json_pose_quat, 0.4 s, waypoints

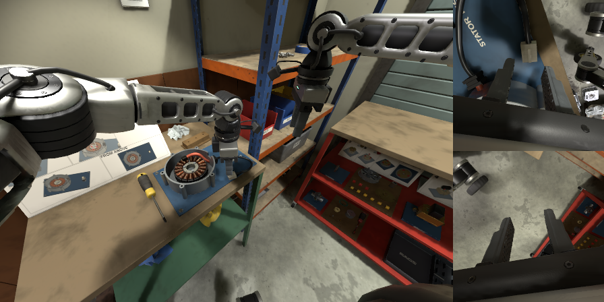R 428 -298 198, -1 -1 -100, 91 -41 0, 40. L 456 -114 61, 0 -4 -100, -98 20 -1, 36. Base. Head -14 40. Camera 122 -21 420, 74 -19 -65, -25 -97 0
{"right": {"position": [0.428, -0.298, 0.198], "rotation": [0.001, 0.840, 0.542, -0.004], "gripper": 0.040}, "left": {"position": [0.456, -0.114, 0.061], "rotation": [0.011, 0.630, -0.776, 0.014], "gripper": 0.036}, "base": [0.000, 0.000, 0.000], "head": [-0.250, 0.701]}

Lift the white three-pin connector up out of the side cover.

{"left": {"position": [0.454, -0.114, 0.029], "rotation": [0.011, 0.737, -0.675, 0.010]}}
